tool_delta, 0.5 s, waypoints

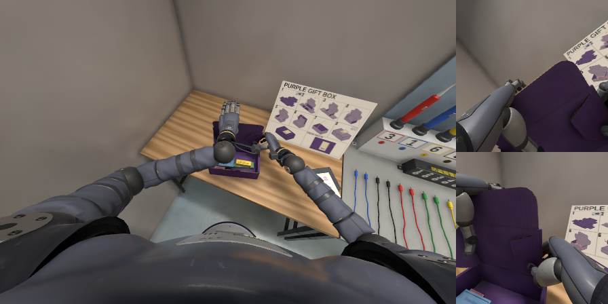R 125 596 416, -64 68 35, 12 -37 92, 0, tips 16 47 119, 21 62 126, 5 61 125, -12 60 122, -28 59 109. L 27 504 449, 7 79 61, -10 61 -79, 96, tips 15 36 106, 21 -130 107, 4 -131 108, -13 -131 105, -30 -123 85. Base. Head 5 59. Camera 724, 0 85 52, 100 0 0

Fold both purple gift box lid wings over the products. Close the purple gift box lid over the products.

R499506502501500500500t505526484i499476490m500488495r500493498 L499517550547500499500t499500500i500499501m500500500r500500500l500498498 B500500500
